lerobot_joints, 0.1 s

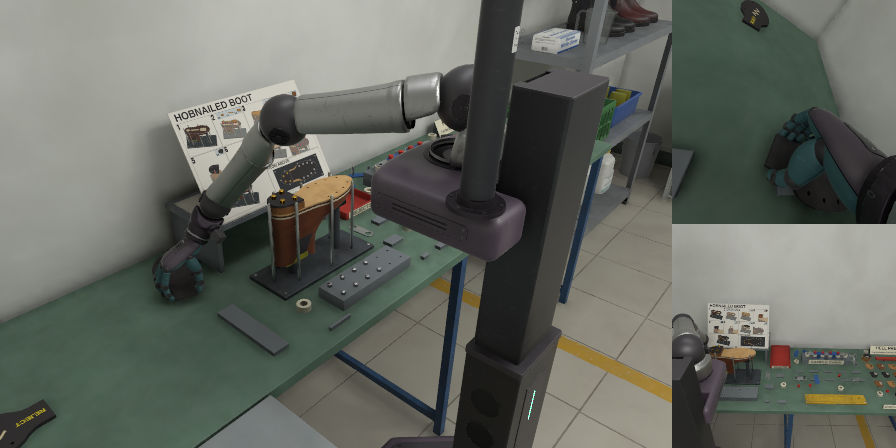R joints -27 102 -23 39 -91 -44 75, 616 299 23, -6 2 -100, 33 94 0, 54, tips 15 8 124, 21 76 125, 4 77 125, -13 86 122, -27 86 110. Torso joints 940. Base. Camera -424 847 846, 60 -63 -49, -73 -69 0
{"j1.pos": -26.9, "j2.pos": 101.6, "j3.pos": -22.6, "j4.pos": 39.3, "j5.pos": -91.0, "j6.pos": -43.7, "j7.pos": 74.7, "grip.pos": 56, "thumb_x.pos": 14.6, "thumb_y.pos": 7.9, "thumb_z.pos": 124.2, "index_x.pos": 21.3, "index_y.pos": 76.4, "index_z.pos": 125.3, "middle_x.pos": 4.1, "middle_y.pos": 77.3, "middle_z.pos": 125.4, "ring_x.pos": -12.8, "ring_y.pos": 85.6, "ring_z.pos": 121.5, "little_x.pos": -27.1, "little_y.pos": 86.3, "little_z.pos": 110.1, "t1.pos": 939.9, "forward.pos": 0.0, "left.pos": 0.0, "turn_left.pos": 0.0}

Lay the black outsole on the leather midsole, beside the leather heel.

{"j1.pos": -26.9, "j2.pos": 101.6, "j3.pos": -22.6, "j4.pos": 39.4, "j5.pos": -91.0, "j6.pos": -43.7, "j7.pos": 74.7, "grip.pos": 37, "thumb_x.pos": 17.7, "thumb_y.pos": 47.2, "thumb_z.pos": 115.2, "index_x.pos": 20.3, "index_y.pos": 60.1, "index_z.pos": 121.9, "middle_x.pos": 4.1, "middle_y.pos": 70.0, "middle_z.pos": 122.9, "ring_x.pos": -12.2, "ring_y.pos": 80.5, "ring_z.pos": 121.5, "little_x.pos": -27.8, "little_y.pos": 89.0, "little_z.pos": 109.7, "t1.pos": 939.9, "forward.pos": 0.0, "left.pos": 0.0, "turn_left.pos": 0.0}
